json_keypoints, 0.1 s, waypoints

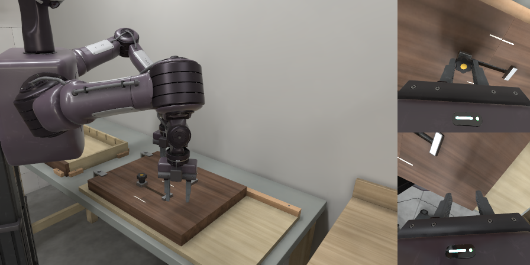R 387 -149 108, 0 0 -100, 91 -41 0, 48. L 437 141 83, 0 0 -100, 70 -71 0, 33. Base. Camera 147 -933 630, 34 87 -35, 94 -35 3
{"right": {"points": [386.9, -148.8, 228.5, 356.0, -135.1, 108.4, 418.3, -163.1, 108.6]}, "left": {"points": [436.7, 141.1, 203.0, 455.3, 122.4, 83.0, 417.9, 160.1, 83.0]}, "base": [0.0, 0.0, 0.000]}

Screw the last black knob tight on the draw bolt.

{"right": {"points": [387.0, -148.8, 228.8, 355.9, -135.7, 108.7, 418.4, -163.3, 108.9]}, "left": {"points": [437.3, 141.0, 202.3, 460.2, 118.4, 82.3, 415.1, 164.0, 82.2]}, "base": [0.1, -0.1, 0.000]}
